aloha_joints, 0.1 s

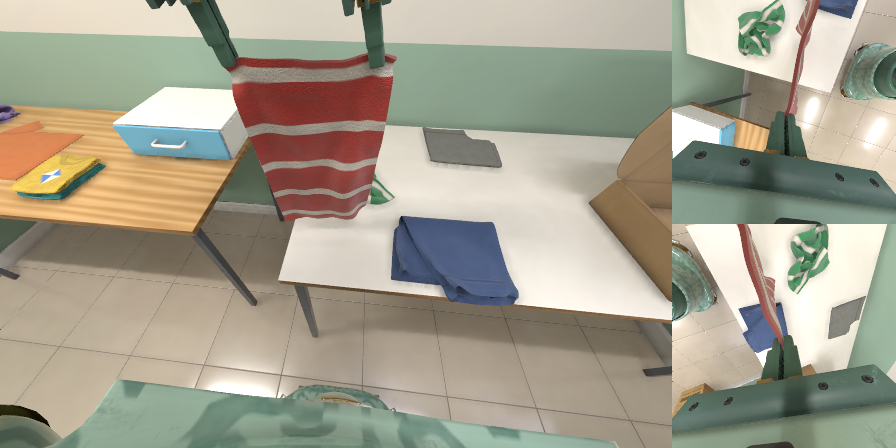R joints 144 -6 -116 59 -98 118 -75, 525 -11 469, 26 -25 -93, 96 2 27, 3. L joints 128 39 -87 88 148 -123 5, 519 199 466, 25 -9 -96, -97 0 -25, 3. Torso joints 314. Base. Head 6 51. Camera 149 8 563, 62 6 -78, 10 -100 0
[2.238, 0.684, -1.512, 1.538, 2.588, -2.155, 0.080, 0.02, 2.510, -0.096, -2.018, 1.037, -1.704, 2.057, -1.307, 0.03, 0.314, 0.000, 0.000, 0.000, 0.097, 0.898]

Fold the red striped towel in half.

[2.291, 0.747, -1.530, 1.677, 2.653, -2.150, 0.161, 0.00, 2.556, -0.020, -1.957, 1.230, -1.682, 2.041, -1.173, 0.01, 0.314, 0.000, 0.000, 0.000, 0.097, 0.898]
